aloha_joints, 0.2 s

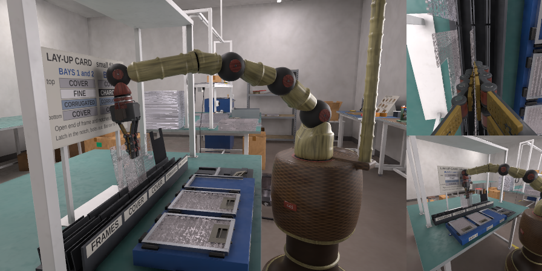R joints 25 50 15 35 4 86 -63, 750 -307 927, -7 11 -99, -62 78 13, 0. Torso joints 105. Base. Camera 1150 582 1152, -63 -76 -17, -77 64 -2
[0.429, 0.876, 0.254, 0.611, 0.069, 1.508, -1.107, 0.00, 0.105, 0.000, 0.000, 0.000]

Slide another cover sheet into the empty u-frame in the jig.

[0.429, 0.881, 0.236, 0.597, 0.067, 1.534, -1.106, 0.00, 0.105, 0.000, 0.000, 0.000]
